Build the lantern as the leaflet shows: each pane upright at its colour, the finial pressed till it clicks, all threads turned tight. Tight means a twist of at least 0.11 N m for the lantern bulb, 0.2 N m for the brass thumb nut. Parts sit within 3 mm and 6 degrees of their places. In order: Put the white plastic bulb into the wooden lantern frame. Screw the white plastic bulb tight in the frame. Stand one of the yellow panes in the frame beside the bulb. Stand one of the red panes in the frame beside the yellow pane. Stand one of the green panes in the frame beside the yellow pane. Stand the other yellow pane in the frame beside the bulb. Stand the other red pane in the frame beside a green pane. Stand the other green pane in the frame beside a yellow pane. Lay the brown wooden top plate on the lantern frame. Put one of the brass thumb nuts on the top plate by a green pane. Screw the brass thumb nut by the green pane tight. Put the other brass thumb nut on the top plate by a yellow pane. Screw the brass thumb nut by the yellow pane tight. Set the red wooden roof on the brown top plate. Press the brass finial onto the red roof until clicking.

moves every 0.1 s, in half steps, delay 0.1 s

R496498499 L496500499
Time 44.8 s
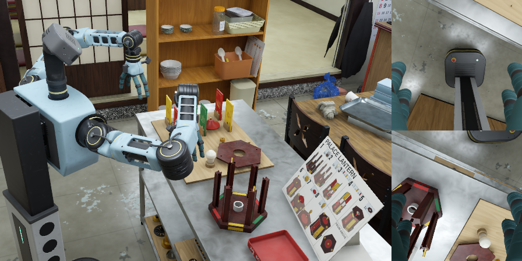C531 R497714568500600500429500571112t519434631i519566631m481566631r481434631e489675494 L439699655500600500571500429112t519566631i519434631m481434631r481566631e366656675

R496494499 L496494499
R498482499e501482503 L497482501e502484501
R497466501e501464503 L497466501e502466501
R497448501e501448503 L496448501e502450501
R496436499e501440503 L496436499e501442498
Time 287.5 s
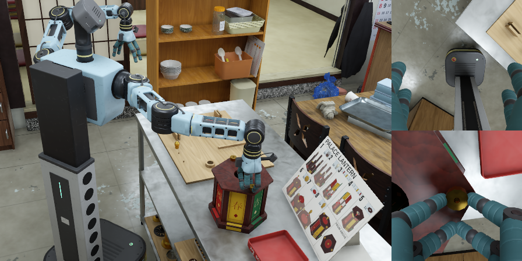C531 R552732539500600500520500402018t518483630i519518631m481504626r481494626e477677559 L420695741500600500587500451112t519566631i519434631m481434631r481566631e344652740

R496498504500530500500t501535477i500450457m500465468r500536468e498504500
R496496508500560500500t501535478i500450458r500535469
R497496514500592500500m500466469
R501498516500614498500t500534479i500451459m500466470r500534470e500502500
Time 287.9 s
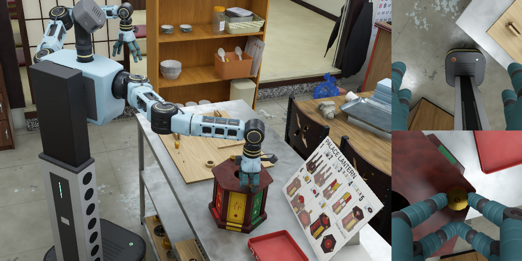C531 R551732540500600500500500400018t519484630i519518631m481504626r481495626e477678559 L420696741500600500587500451112t519566631i519434631m481434631r481566631e344653740

R505498518500628498500i500451460e504502502
R509498516502634498500e510504504
R513498515502636498500e518502507
R516496511502636500500e522502511
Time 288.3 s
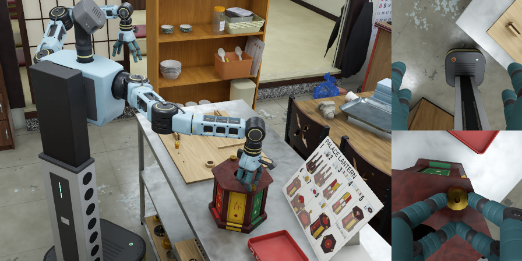C531 R553732543500600500434500425018t519484630i519518631m481504626r481495626e477678559 L420695741500600500587500451112t519566631i519434631m481434631r481566631e344653740

R518498507500636500500
R518498503500636500500
R518496499500636498500i500452460m500467471r500534471
R518496495500636498500
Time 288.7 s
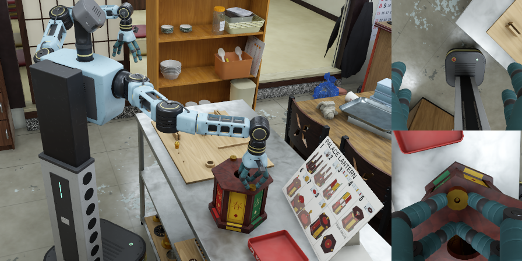C531 R556732544499600500400499494018t519484630i519518631m481504626r481495626e481678561 L420696741500600500587500451112t519566631i519434631m481434631r481566631e344652740

R516496491500636498500e527504515
R515498487500634500500
R511498484498620500500
R507496486498604500500
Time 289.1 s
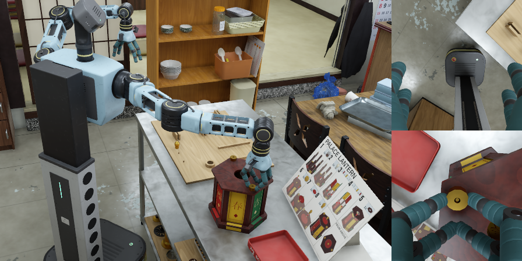C531 R559732543500600501424499565018t519484630i519518631m481504626r481495626e485678563 L420695741500600500587500451112t519566631i519434631m481434631r481566631e344652740

R503496486498584500500
R500496488500568500500
R498496490500558500500
R498496490500554500500t500533480
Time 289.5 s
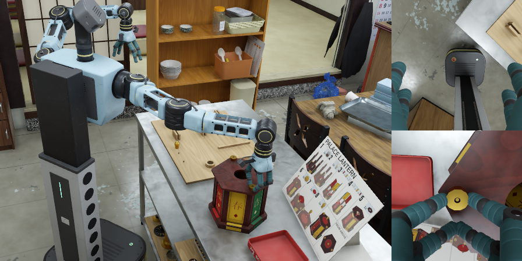C531 R561732541499600501464499593018t519484630i519518631m481504626r481495626e488677565 L420696741500600500587500451112t519566631i519434631m481434631r481566631e344652740

R496496490498552500500
R496496492498548500500
R496498494498534500500
hold
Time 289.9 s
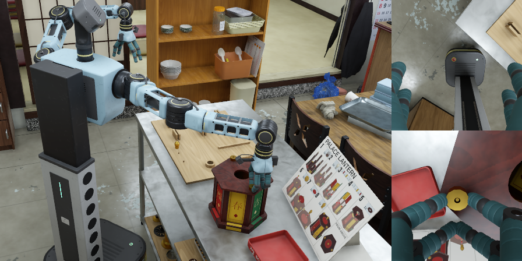C531 R561732540499600500492500600018t518484630i519518631m481504626r481495626e489677566 L420696741500600500587500451112t519566631i519434631m481434631r481566631e344652740

R496496498500508500500
hold
hold
hold
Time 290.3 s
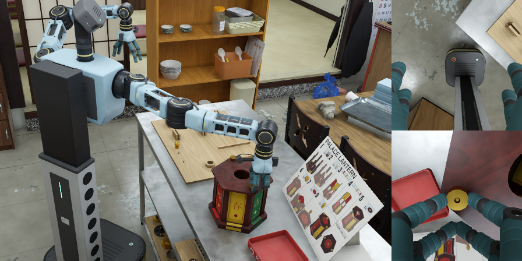C531 R561732539499600500497500600018t518484630i519518631m481504626r481495626e490677567 L420696741500600500587500451112t519566631i519434631m481434631r481566631e344652740

R496496496500514498500
R494496494500528498500
R494496492498540500500e506508502
R494496492498544500500e506506502
R494496492500546500500
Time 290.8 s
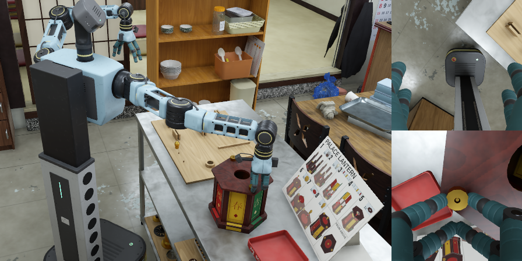C531 R561732539500600500509500600018t518484630i519518631m481504626r481495626e489677566 L420696741500600500587500451112t519566631i519434631m481434631r481566631e344652740

R494496494500544500500
R496496496500532500500
hold
hold
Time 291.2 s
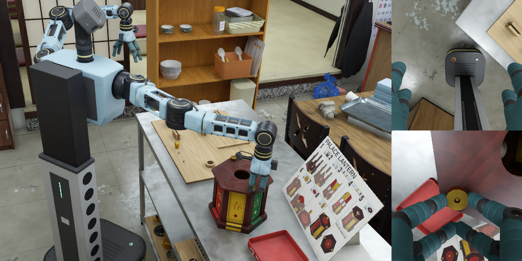C531 R560732538500600500532500595018t518484630i519518631m481504626r481495626e489678567 L420695741500600500587500451112t519566631i519434631m481434631r481566631e344653740

hold
hold
hold
Rt500518492i501470485m500481488r500519488
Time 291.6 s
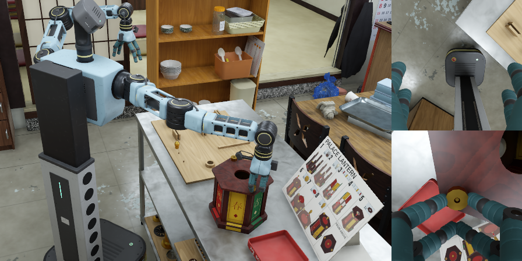C531 R560732537500600500535500594018t518484630i519518631m481504626r481495626e490678567 L420695741500600500587500451112t519566631i519434631m481434631r481566631e344653740

Rt499500500i500501500m500499500r500499500
Rt500498500i500502500m500502500r500498500
R496498500t501496500i500504500m500504500r500496500
Rt501494500i500505500m500511502r500491502
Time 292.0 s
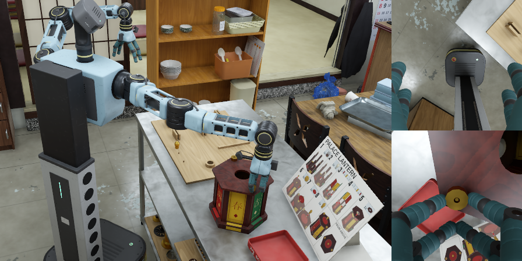C531 R561732538500600500535500594022t517481630i519520631m481505627r481492627e490677567 L420695741500600500587500451112t519566631i519434631m481434631r481566631e344653740

Rt501493500i500505500m500514503r500488503
Rt501497500i500503499m500513503r500488503
Rt500500501i500501500m500510503r500491503
R496486500m500506502
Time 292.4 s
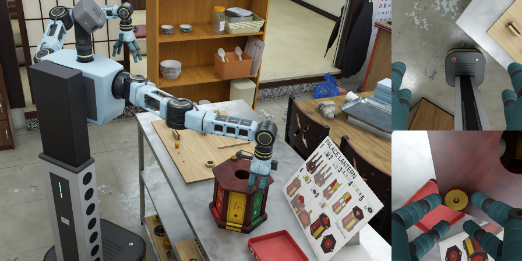C531 R561732538500600500535500594033t518475630i519524631m481517629r481482629e490677567 L420696741500600500587500451112t519566631i519434631m481434631r481566631e344653740

R496468500m500504501r500497501
R493452522500496500500t500505500i500495500m500496501r500504501
R486448559500486500500t500506500m500496500r500504500
R480456597500478500500i500494500r500504500
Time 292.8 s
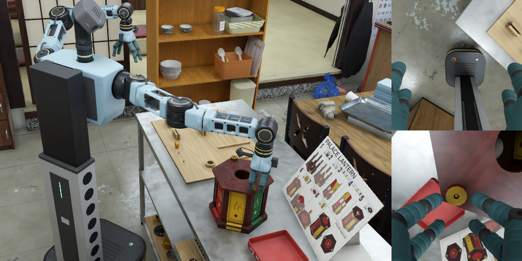C531 R560728538500600500535500594031t518477631i519524631m481522631r481478631e489676567 L420696741500600500587500451112t519566631i519434631m481434631r481566631e344653740

R473472625500472500500t500509497i500487496m500488496r500513496e449490468
R471486641500468500500t500501500i500498500m500499500r500502500e459500474
R470496649502466500500r500499500
R472498651502466500500
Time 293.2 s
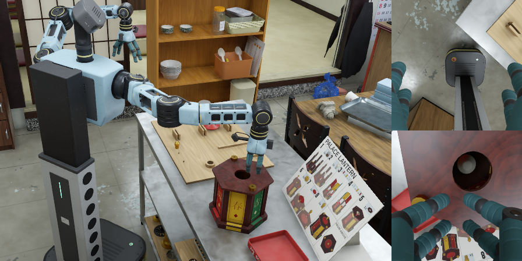C531 R557722557500600499521501598013t518485630i519514630m481514629r481487630e481673561 L420695741500600500587500451112t519566631i519434631m481434631r481566631e344652740

R472500653502466500500
R472500653502466500500
R470500653504466502500e524508513
R470500651504466502500e533510519
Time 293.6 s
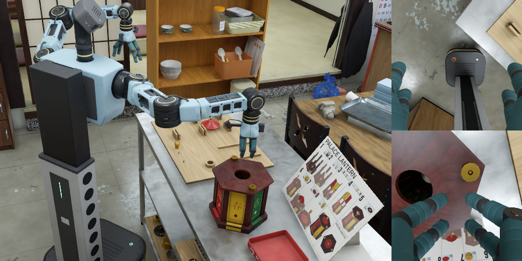C531 R553722582501600498502502600019t518482631i519518631m481518631r481482631e480672561 L420696741500600500587500451112t519566631i519434631m481434631r481566631e344652740

R472498651502466502500e545512528
R472498651502466500500
R472498653502464500500
R472498651502464500500
